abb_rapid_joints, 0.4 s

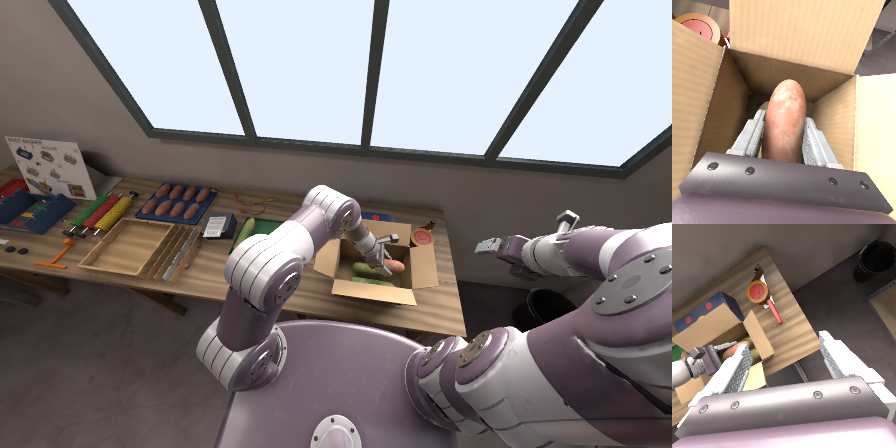R joints 41 -7 3 137 31 27 135, 332 -355 421, 45 -8 -89, -34 -93 -9, 94. L joints -27 41 42 74 79 32 44, 419 -126 149, -1 -57 -82, -100 1 1, 51. Torso joints 838. Base. Head 8 53. Camera 16 8 906, 60 8 -80, 14 -99 0
T_ROB_R: MoveAbsJ [40.9,-7.3,2.7,137.4,31.4,26.7,134.7], vmax, fine, tool0;
T_ROB_R: g_MoveTo 94.0;
T_ROB_L: MoveAbsJ [-27.4,40.9,41.8,73.8,79.4,31.5,44.3], vmax, fine, tool0;
T_ROB_L: g_MoveTo 51.0;
Set_torso [837.5];
Set_base [0.0,0.0,0.0];
Set_head [7.9,52.7];

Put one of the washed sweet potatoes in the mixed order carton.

T_ROB_R: MoveAbsJ [41.0,-7.3,2.7,137.4,31.5,26.7,134.6], vmax, fine, tool0;
T_ROB_L: MoveAbsJ [-27.4,51.0,44.8,64.0,85.4,30.8,37.3], vmax, fine, tool0;
T_ROB_L: g_MoveTo 40.8;
Set_base [-0.1,0.0,0.0];
